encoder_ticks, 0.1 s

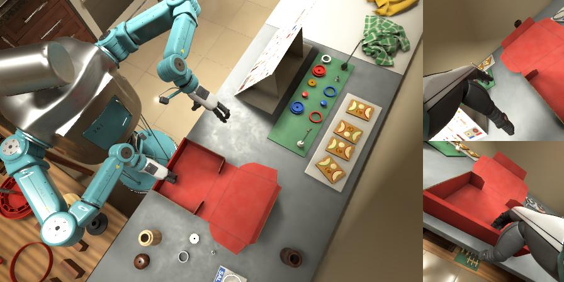R joints 96 26 -102 127 43 -85 115, 435 -37 26, -1 17 -99, 100 -9 -2, 62, tips 15 8 124, 21 85 125, 4 85 125. L joints 124 49 -97 117 74 -85 77, 512 204 206, 0 0 -100, -99 -16 0, 96, tips 15 15 122, 21 -108 123, 4 -108 124. Torso joints 269. Base. Camera 794 -93 984, -26 25 -93, 85 52 -10
3141,2349,889,3493,2537,1079,3356,62,15,8,124,21,85,125,4,85,125,3458,2604,944,3381,2890,1085,2929,96,15,15,122,21,-108,123,4,-108,124,269,0,0,2048

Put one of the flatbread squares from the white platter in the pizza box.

3150,2350,899,3497,2552,1073,3352,62,15,8,124,21,85,125,4,85,125,3458,2604,944,3381,2890,1085,2929,96,15,15,122,21,-109,123,5,-108,125,269,0,0,2048
